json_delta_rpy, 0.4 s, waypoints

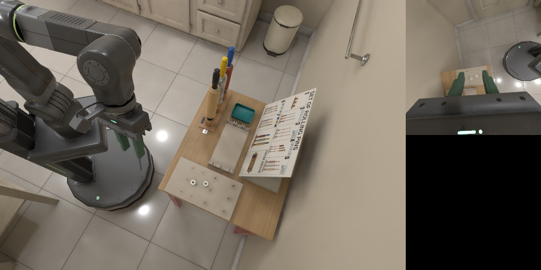R 355 -323 545, -6 -39 -92, -72 65 -23, 38. Base. Camera 454 -541 1092, 13 36 -92, 97 -24 4

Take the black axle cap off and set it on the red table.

{"arm": {"position": {"x": 118.2, "y": 60.5, "z": -26.0}, "rotation": {"roll": -10.4, "pitch": 8.0, "yaw": 30.9}}, "base": {"forward": 0.1, "left": 0.1, "turn_left": 0.0}}
